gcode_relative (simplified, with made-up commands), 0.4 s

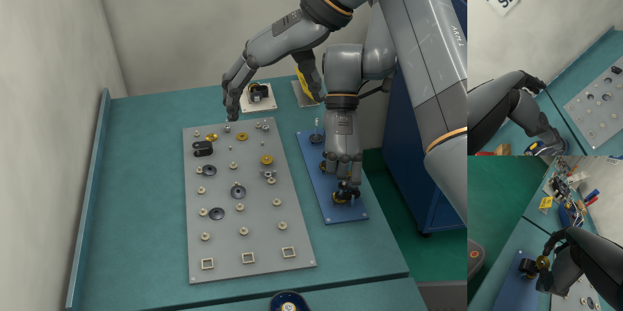R 362 -38 76, 6 1 -100, 7 100 2, 12, tips 17 26 107, 26 65 109, 6 45 65, -13 42 58. L 496 91 369, 0 0 -100, -100 0 0, 96, tips 17 13 122, 29 -106 123, 6 -107 125, -18 -107 121. Camera 516 642 753, 7 -75 -66, -100 -1 -8

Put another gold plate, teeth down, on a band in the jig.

T1 G91 G1 X1.0 Y1.6 Z-4.3 A0.0 B0.0 C0.0 S8.0
T2 G91 G1 X0.0 Y0.1 Z0.0
